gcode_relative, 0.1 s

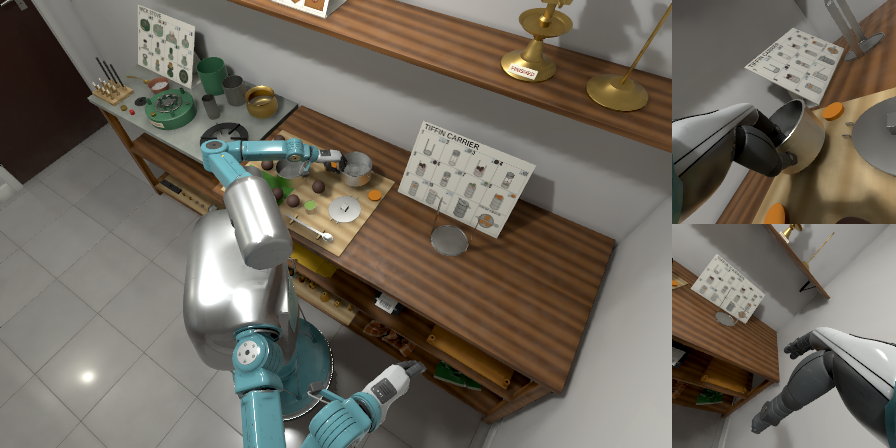R 382 -360 418, 23 13 -97, 84 48 26, 96, tips 15 -12 123, 21 106 124, 4 106 125. L 366 533 89, 34 5 -94, -93 -11 -34, 0, tips 16 -37 123, 21 -49 125, 4 -51 124. Base. Camera 281 -536 1296, 3 56 -83, 99 -12 -5

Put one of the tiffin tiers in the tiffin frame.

T2 G91 G1 X-4.1 Y-4.0 Z18.5
